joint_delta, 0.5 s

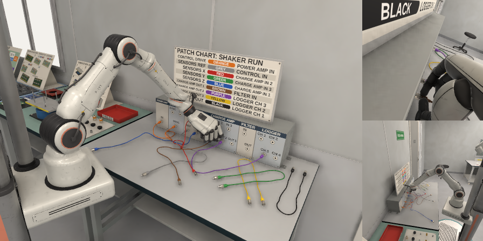R joints -13 40 96 -80 51 125, 760 17 43, 31 2 -95, 33 -94 9, 0, tips 21 54 154, 26 81 157, 9 65 89, -15 62 79, -31 60 72. Torso joints 501. Base. Camera -87 -875 705, 53 74 -41, 82 -58 3

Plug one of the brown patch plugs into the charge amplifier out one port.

R499506488502501494500t506516492i503484490m500500500r500500500l500501500 B500500500
